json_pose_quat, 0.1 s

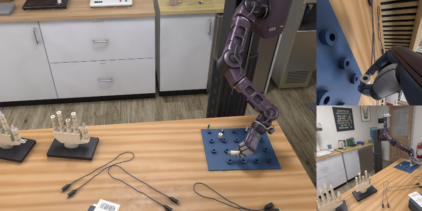R 484 -494 913, -38 -55 -74, 81 -59 2, 6, tips 13 26 104, 13 51 106, 5 37 58, -9 35 51, -18 34 47. Base. Camera 1080 -1208 1877, -67 38 -63, 49 87 0
{"arm": {"position": [0.484, -0.494, 0.913], "rotation": [0.171, 0.835, 0.419, -0.314], "gripper": 0.006, "thumb": [0.013, 0.026, 0.104], "index": [0.013, 0.051, 0.106], "middle": [0.005, 0.037, 0.058], "ring": [-0.009, 0.035, 0.051], "little": [-0.018, 0.034, 0.047]}, "base": [0.000, 0.000, 0.000]}

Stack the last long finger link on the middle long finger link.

{"arm": {"position": [0.487, -0.491, 0.919], "rotation": [0.135, 0.859, 0.434, -0.237], "gripper": 0.000, "thumb": [0.014, 0.032, 0.103], "index": [0.013, 0.046, 0.104]}}
